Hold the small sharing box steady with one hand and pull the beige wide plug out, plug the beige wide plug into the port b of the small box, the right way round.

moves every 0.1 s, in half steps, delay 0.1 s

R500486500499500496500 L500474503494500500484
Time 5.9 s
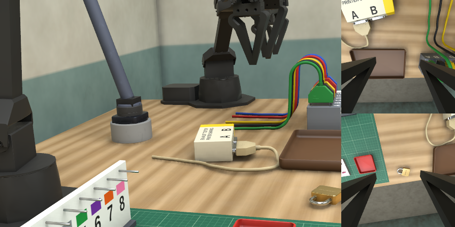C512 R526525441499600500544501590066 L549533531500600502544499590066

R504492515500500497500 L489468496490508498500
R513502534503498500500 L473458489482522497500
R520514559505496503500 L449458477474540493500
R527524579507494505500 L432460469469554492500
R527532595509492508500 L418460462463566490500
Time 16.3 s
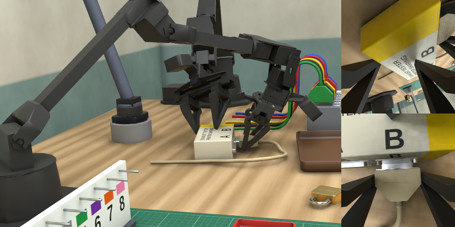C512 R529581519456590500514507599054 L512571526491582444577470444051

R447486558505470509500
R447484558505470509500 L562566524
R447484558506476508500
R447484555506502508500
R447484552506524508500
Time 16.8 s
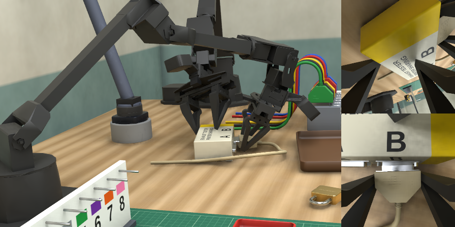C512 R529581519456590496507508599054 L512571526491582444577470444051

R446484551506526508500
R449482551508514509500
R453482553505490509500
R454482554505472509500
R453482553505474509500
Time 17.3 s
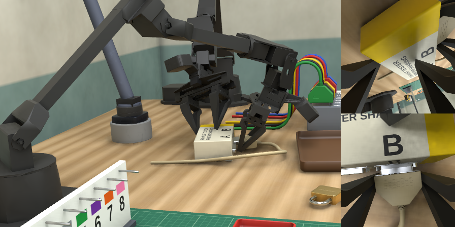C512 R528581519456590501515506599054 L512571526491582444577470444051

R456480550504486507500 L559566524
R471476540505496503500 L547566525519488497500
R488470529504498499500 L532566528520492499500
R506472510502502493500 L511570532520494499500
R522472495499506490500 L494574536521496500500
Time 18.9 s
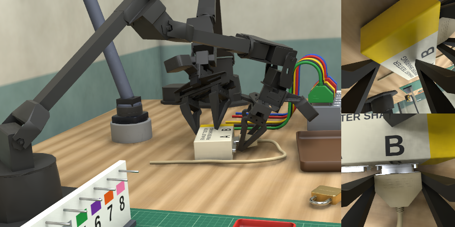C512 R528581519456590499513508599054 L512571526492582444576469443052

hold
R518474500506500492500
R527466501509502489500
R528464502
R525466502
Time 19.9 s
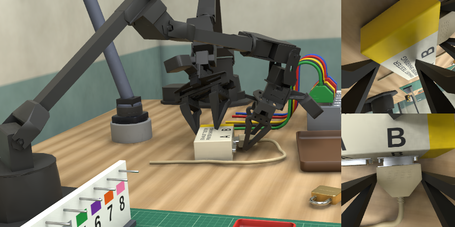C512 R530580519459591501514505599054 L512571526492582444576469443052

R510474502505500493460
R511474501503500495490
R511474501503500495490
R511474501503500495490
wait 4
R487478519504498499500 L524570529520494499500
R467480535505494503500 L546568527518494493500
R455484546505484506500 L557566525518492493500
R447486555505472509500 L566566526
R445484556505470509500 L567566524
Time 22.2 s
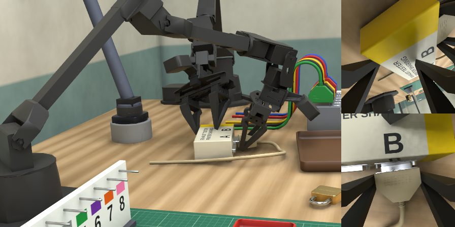C512 R528581519458591503515504599054 L512571526492582444575468443052

R522470495499502490500 L501576536520498499500
R524470491 L498578535
hold
R519472495 L503578534
R514474501502504493500 L508578535
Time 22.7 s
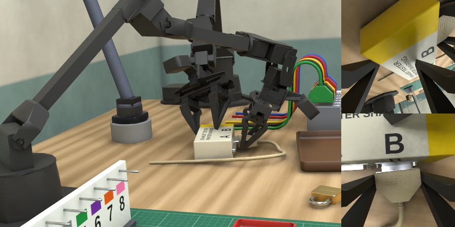C512 R529581519459591501514505599054 L512571526492582444575468442052

hold
hold
R488476520504502499500 L529572531520496496500
R467478538505500503500 L544568528518494493500
R455480549505488506500 L556568526518492493500
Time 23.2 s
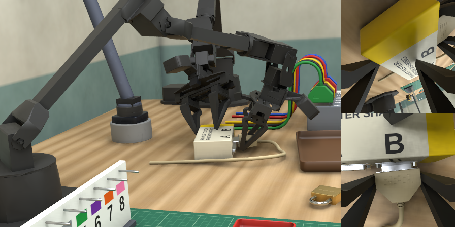C512 R529581519459591501514505599054 L512571526492582443575467442052

R447480555505478509500 L563568525518490493500
R447480558505474509500 L566566526
R447482558505482509500
R447482555505504509500
R447482552508524509500
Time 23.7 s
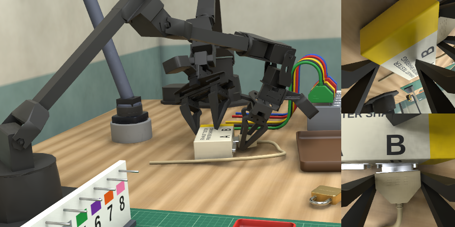C512 R528581519459591499510505599054 L512571526493582443575467442052

R447482552508528509500
R450480552508518509500
R453480553505500509500
R457480552505484506500 L563566525
R468474543505484503500 L552566527517492496500
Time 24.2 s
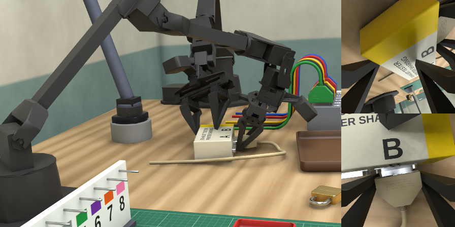C512 R527581519459591505521504598055 L512571526493582443575467442052

R483472530504486499500 L536566527517494496500
R505472512502494496500 L517572530519498497500
R522474498501500492500 L500576534520500499500
R525474492499502490500 L497576534
hold
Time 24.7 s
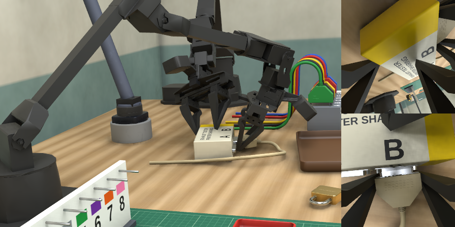C512 R527581519459591503517505598054 L512571526493582443574467442052

R520476496502502493500 L501576533
R517476501 L506578532522498498500
R515478503 L507578533
hold
hold
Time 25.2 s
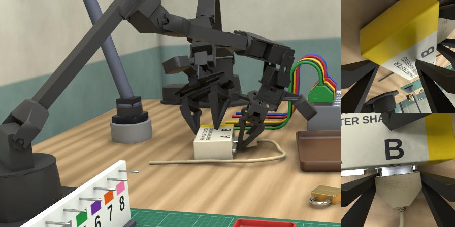C512 R527580519458591502517505598054 L512571526493582443574466442053

R513478503502502493510
R510478502502500493508
hold
R508480504502498496500
R516484497502496496500
R523488494500494497500
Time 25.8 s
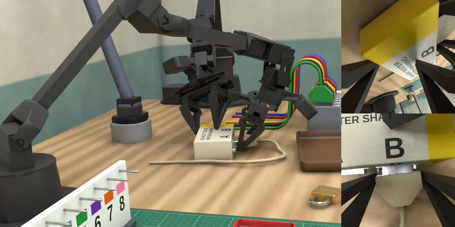C512 R528580519459591502516505599062 L512571526493582443574466442053

R522492492499494498500
hold
R510492497
hold
hold
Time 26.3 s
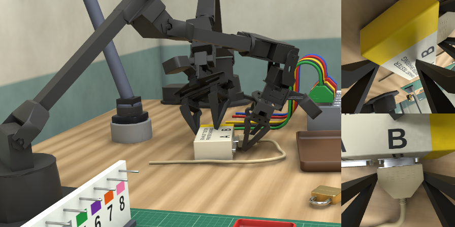C512 R530580518459591500514507599062 L512571526493582443574466442053

R507490499503500497460
R507490499503500497460
R507490499503500497460
R508490494499500498460
R508490494499500498490
R508490494499500498490
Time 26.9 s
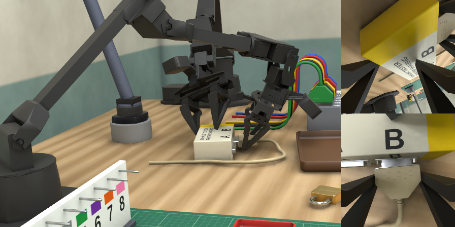C512 R530580519459591501514506599054 L512571526493582443574466442053

R508490494500500497490
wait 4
R487484516503500500500 L529572528520496496500
R468480537505498503500 L546568524518494493500
R456482547505488506500 L556566523518492493500
R450482555505476509500 L565566524
R448482557505474509500 L566566523518490493500
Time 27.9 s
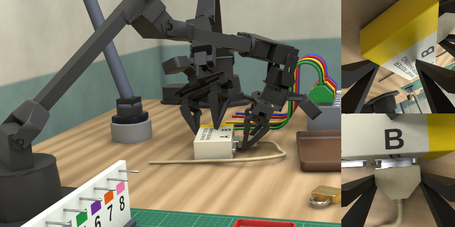C512 R530581519459591501514506599054 L512571526493582443574466442053

R448482557505480509500
R447484552505504509500
R447484549506524508500
R449482551506526508500
hold
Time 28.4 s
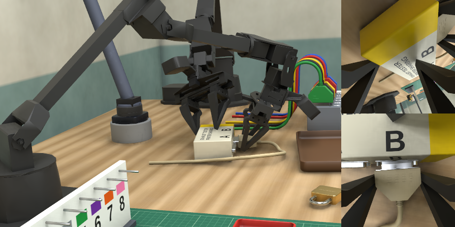C512 R528581519459591502518505598055 L512571526493582443573465442053

R454482551505500509500
R457480552505486509500 L565566524
R469476541504486505500 L553566523517492496500
R483470530503488500500 L537568526517494496500
R503470510500496494500 L520572530519498497500
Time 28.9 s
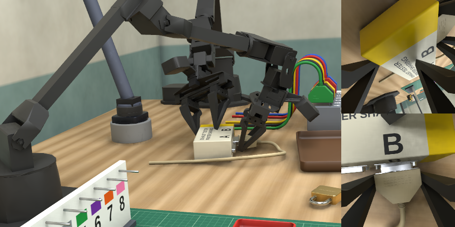C512 R528581519458591503517505598055 L512571526493582443573465442053

R520472493499502490500 L503574534520500499500
R524472491 L498576535
hold
R519474495 L503576534
R514476498502502493500 L507576533
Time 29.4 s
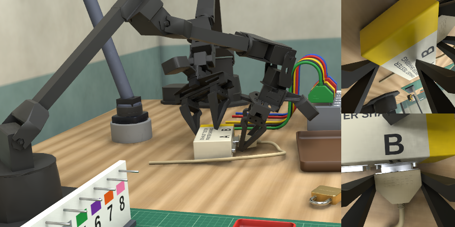C512 R528581519459591502516505599054 L512571526493582443573465441053

R513476500
hold
hold
R488478520504502499500 L527572529519496495500
R467478538505498503500 L546566524518494493500
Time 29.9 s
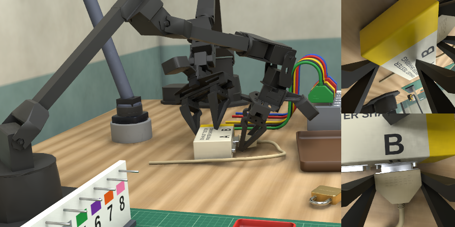C512 R528581519459591501516506599054 L512571526493582443573465441053

R455480549505488506500 L557566525518492493500
R448482557505476509500 L565566524
R447482558505474509500 L567566524518490493500
R447482558505480509500
R447482555505504509500
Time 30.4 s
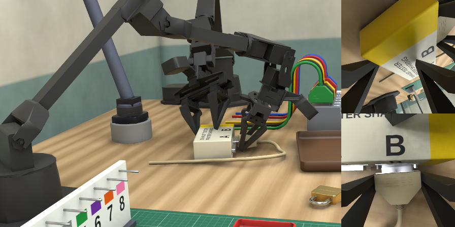C512 R528581519459591499511506599054 L512571526494582443573465441053

R448482554506524508500
R450480552506528508500
R450480552508520509500
R453480553505500509500
R457478552506486508500 L565566524
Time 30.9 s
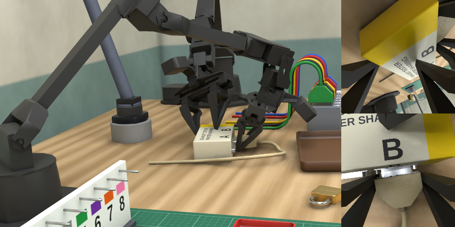C512 R527581519459591505523505597055 L512571526494582443573465441053

R471476543505484503500 L553566526517492496500
R486472530504486499500 L539568527517494496500
R505472512500494494500 L519572531519498497500
R523474496501500492500 L500578534520500499500
R525474492499502490500 L496578535
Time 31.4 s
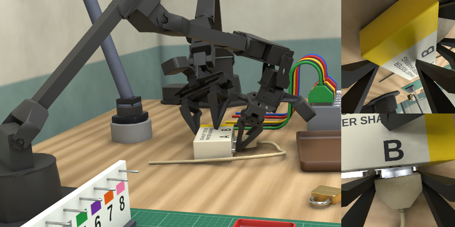C512 R527581519459591502518506598054 L512571526494582443573464441053

hold
R519478497502502493500 L500578534
R514478501 L504578533
R513478503 L507578533
L507578533522498498500
hold
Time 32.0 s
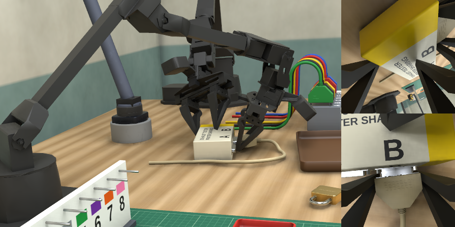C512 R527581519459591502518506598054 L512571526493582443573464441053

hold
R510480502502500493510
R508480504502500493508
hold
R508480504502500496500
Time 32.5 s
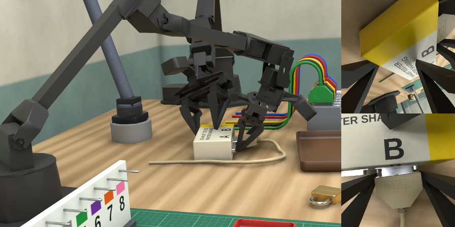C512 R527581519459591502518506598062 L512571526493582442572464441053

R516482500502496496500
R525486495500492497500
R523490494
hold
hold
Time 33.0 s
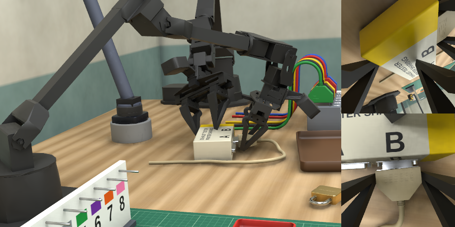C512 R529581518459591500515507599062 L512571526493582443572464441053

hold
hold
R507490499503500497460
R507490499503500497460
R507490499503500497460
R507490496500498497460
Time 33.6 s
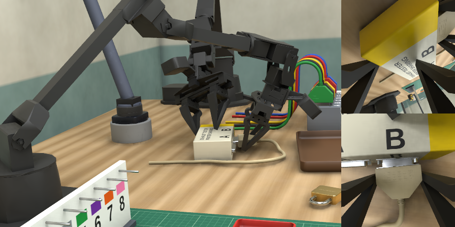C512 R530581519459591501515506599054 L512571526494582443572464441053

R507490496500498497490
R507490496500498497490
R507490496500498497490
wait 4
R481482521504498502500 L530574530520494496500
R461478543507498505500 L553572526518492493500
R443478556508496509500 L567570524518490493500
R432478565507494512500 L580570524518488493500
R430478566 L583570524
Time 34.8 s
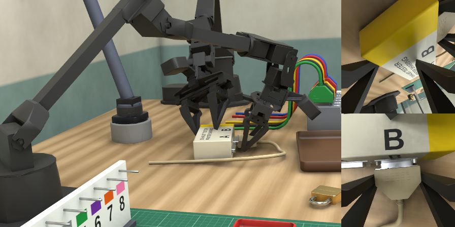C512 R529581519459591501516506599055 L512571526494581442572464441053

R432476568507494512500
R433476567
R438476563 L580570524
R456472550505496503500 L564568527518492493500
R479468534504498499500 L544570528519494495500
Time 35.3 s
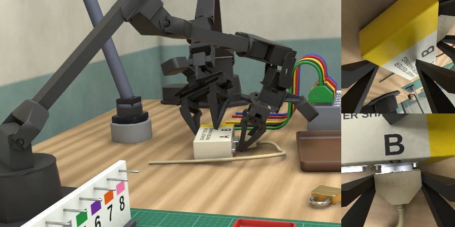C512 R528581519458591502516505599054 L512571526494581442572463441053

R502468514502502493500 L521574534520498496500
R520470496499504490500 L501578538522500498500
R525472492498504488500 L497580539
hold
R520474496499504490500 L501578538522500498507
R516474500502504493500 L505578537
L507578536
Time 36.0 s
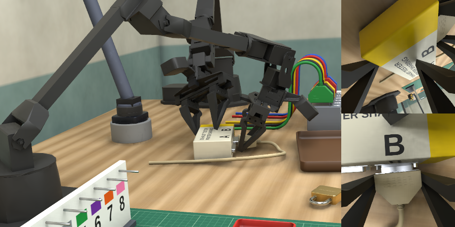C512 R528581519459591501516506599054 L512571526494581442572463441053

R514476501
L507578536522498498500
hold
hold
hold
R513478503502502493510
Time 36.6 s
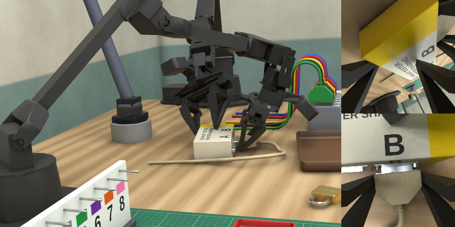C512 R528581519459591501516506599054 L512571526494581442572463441054

R510480502502500493508
R508480504
R508480504
R518480500503498497500
R531478497502496499500
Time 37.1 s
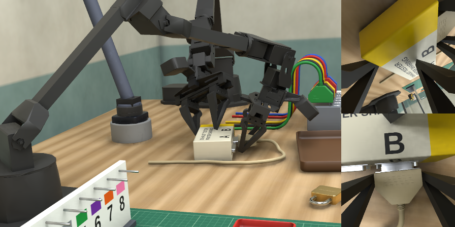C512 R529581519460592501516506599062 L512571526494581442571463441054

R543474492
R546474490
R536476493
hold
hold
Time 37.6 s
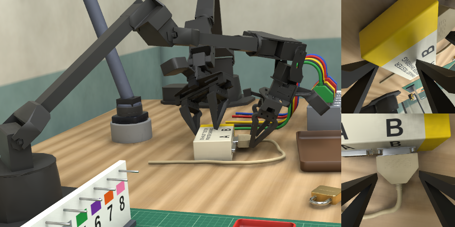C512 R535578518459591500515506599062 L512572526494581442571463441054

R507488499502500499482
hold
hold
hold
hold
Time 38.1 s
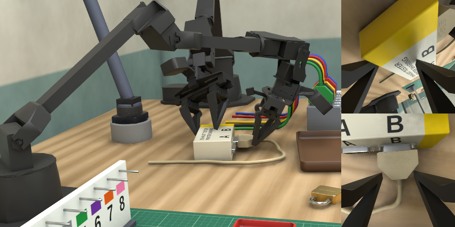C512 R535578518459591500514506599044 L512572526494581442571463441054

hold
R496476514505498496500 L517572533520496496500
R483468527506496498500 L529568531519496495500
R469468541506494500500 L544568528518494493500
R457466554508490504500 L560568528518492493500
R446464563509490508497 L573568528518490493500
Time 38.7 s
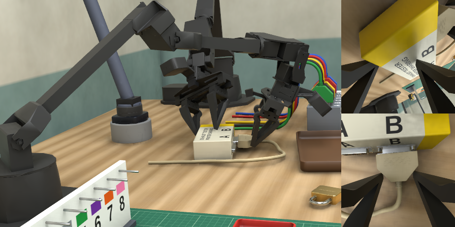C512 R534579518458591500515507599045 L512572526495581442571462441054

R437464571511492509500 L582568526518488493500
R436462572 L584568526
hold
R505476503503500495500 L499476493496500501500
hold
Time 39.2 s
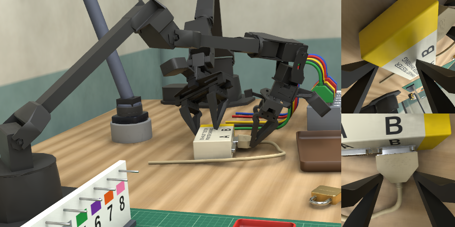C512 R534579518458591501515506599045 L512572526494581441571462441054

hold
hold
R504476505502500496496
R504474505502500496490 L502480493
R499462514505498496500 L514518507504498499500
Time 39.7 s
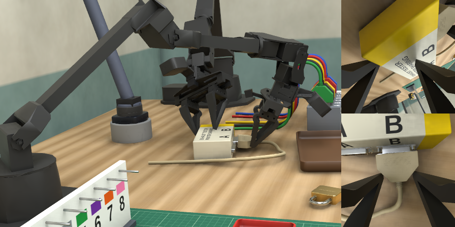C512 R535579517459591500516507598038 L511571526494581441571462441051

R488446529510494497506 L531564524516496497500
R486444533 L533574527517496496500
R507476505503500495500 L499476493494500502500
hold
hold
